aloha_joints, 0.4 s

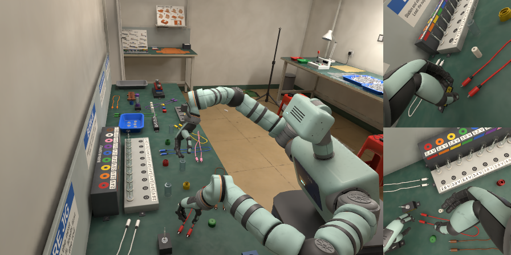R joints 135 61 -86 82 141 -86 135, 639 -57 239, -11 79 -61, 59 -44 -67, 30, tips 13 18 104, 20 61 105, 5 61 105. L joints 112 67 -77 105 96 -69 61, 631 112 86, 0 0 -100, -88 47 0, 21, tips 12 -23 104, 20 -56 105, 5 -56 105. Torso joints 68. Base. Camera 716 742 747, -11 -89 -45, -99 10 5
[1.958, 1.176, -1.337, 1.833, 1.684, -1.210, 1.057, 0.26, 0.012, -0.023, 0.104, 0.020, -0.056, 0.105, 0.005, -0.056, 0.105, 2.359, 1.064, -1.501, 1.430, 2.463, -1.506, 2.358, 0.37, 0.013, 0.018, 0.104, 0.020, 0.061, 0.105, 0.005, 0.061, 0.105, 0.068, 0.000, 0.000, 0.000]

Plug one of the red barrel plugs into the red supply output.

[1.898, 1.133, -1.366, 1.870, 1.552, -1.181, 1.151, 0.26, 0.012, -0.023, 0.104, 0.020, -0.057, 0.106, 0.005, -0.056, 0.105, 2.359, 1.064, -1.501, 1.430, 2.463, -1.506, 2.358, 0.37, 0.013, 0.018, 0.105, 0.020, 0.061, 0.105, 0.005, 0.061, 0.105, 0.068, 0.000, 0.000, 0.000]
